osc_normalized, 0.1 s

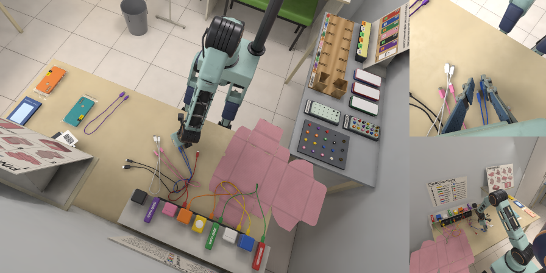R 438 -65 49, -21 -27 -94, -77 64 -1, 22. Base. Camera 819 102 1105, -38 -4 -92, -34 93 10

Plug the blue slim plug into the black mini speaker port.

[0.025, 0.018, -0.001, 0.000, 0.000, 0.000, 0.68, 0.000, 0.000, 0.000]
